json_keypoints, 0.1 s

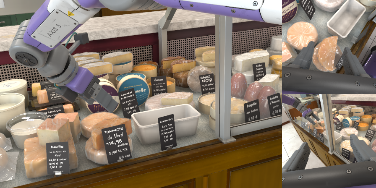R 436 -99 291, 53 82 -22, 84 -54 1, 94. L 599 388 142, 35 -55 -76, -84 -54 0, 66. Camera -111 448 439, 91 -20 -37, -24 -97 -5
{"right": {"points": [372.7, -197.2, 318.1, 388.4, -68.1, 291.0, 484.2, -129.9, 291.6]}, "left": {"points": [556.7, 454.5, 233.2, 562.6, 365.1, 142.5, 635.0, 411.6, 142.2]}}

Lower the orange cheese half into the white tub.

{"right": {"points": [372.7, -197.1, 318.2, 388.3, -68.0, 291.1, 484.1, -129.8, 291.7]}, "left": {"points": [568.5, 438.8, 218.8, 567.8, 357.0, 121.0, 641.3, 401.6, 121.0]}}
